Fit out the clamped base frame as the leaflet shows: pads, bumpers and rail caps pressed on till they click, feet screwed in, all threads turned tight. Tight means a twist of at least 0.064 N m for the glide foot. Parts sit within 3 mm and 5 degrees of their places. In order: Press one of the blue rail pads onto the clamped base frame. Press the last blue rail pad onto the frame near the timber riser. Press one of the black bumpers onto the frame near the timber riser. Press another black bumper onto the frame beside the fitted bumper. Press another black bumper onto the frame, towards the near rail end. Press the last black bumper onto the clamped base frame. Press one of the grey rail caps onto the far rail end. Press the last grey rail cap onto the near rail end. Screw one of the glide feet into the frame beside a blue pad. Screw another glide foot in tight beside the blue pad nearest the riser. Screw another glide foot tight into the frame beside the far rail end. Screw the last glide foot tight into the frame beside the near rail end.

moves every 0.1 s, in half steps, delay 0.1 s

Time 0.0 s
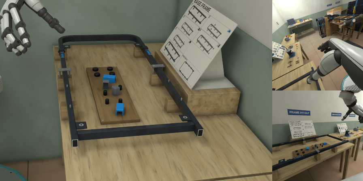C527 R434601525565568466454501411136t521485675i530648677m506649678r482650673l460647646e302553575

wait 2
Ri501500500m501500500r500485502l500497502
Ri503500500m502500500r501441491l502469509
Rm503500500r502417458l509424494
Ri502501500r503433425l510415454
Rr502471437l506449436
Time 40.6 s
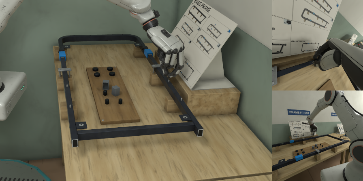C527 R542662603503600497585495447003t521554676i534581678m509578677r485561580l469560572e412566597

R498510498
R498510498500500500500
R498506498
Ri497490496m500496498
hold
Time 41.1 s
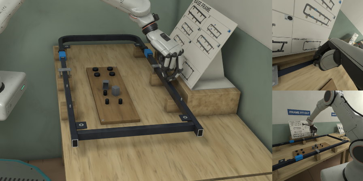C527 R542665604504600497584495446003t521554676i534581678m509578677r485561580l469560572e413567597

hold
R498508498t503516494i497489496m500495498
R498518498t503519493i497488495m499494497
R498524498
R496530498
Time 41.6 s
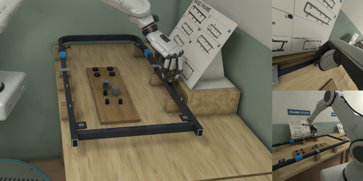C527 R542666604504600497584495447003t521554676i533580678m509578677r485561580l469560572e413567598

R496528496i498488496m500495498
Rt503519493i498491497m500493497
R498526496
hold
R498524496
R498516496
R498504496
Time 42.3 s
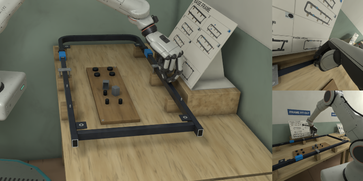C527 R542667604505600497584494447002t520555675i533580677m508577676r485561580l469560572e414568598

R498496496
R498488496
R498486498
hold
hold
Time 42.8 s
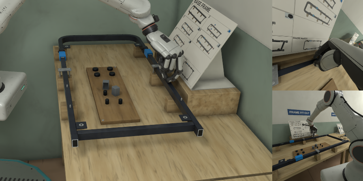C527 R542666604503600497584496446003t521555675i533581678m508577677r485561580l469560572e413568598

R498492498t501509497i499494498m500496498
R498496498t500499500i500499500m500499500
Ri500501500m500501500
Rt500499500i500502500m500502500
R498498500t500499500i499502500m500502500
Rt500498500i500502500m500503500
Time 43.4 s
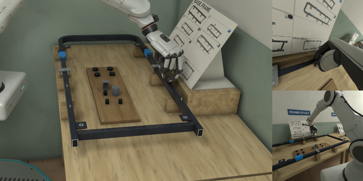C527 R542666604504600497584495446007t521552676i534583678m508579677r485561580l469560572e413567597

Rt500496500i500503500m500504500
Rt500498500m500504500
Ri500501500
Rt501499500m500502500r500500504l500500503
R496488498t501497500i500500499m500502500r501496508l500497507
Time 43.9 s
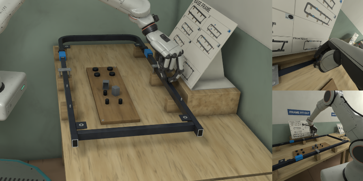C527 R542666604504600497584495446015t520549676i534586678m508584677r485561580l469560572e413567598

R492470497t501497501i500501500r501498505l500498504
R473458492m501502500r501497506l501498506
R445460482r500497505l501499505
R422474473r500498505l501499505
R408490466
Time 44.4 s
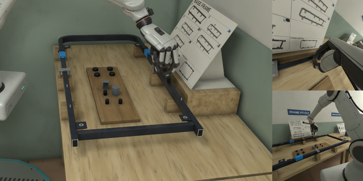C527 R534658601504600497584495446020t521546677i534587678m509587677r486556590l469556582e406562596

R404506466r500501502l501500502
R402514466
R402520466498500504500r499501502
R404526466
R412534470l500499500
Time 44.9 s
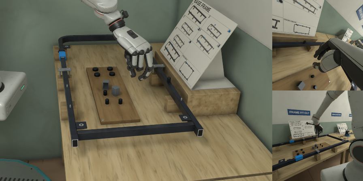C527 R510660593505600497584494447020t521546677i534587678m509587677r486557593l470556585e385551591

R422540473
R443542482
R469538490
R490528497
R496514498
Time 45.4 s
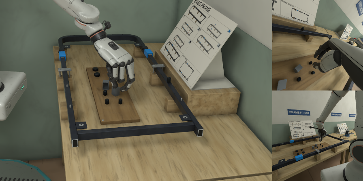C527 R493671587504600496584495447020t521546677i534587678m509587677r486557594l470555585e376549588

hold
hold
hold
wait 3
R500516500
R500532500
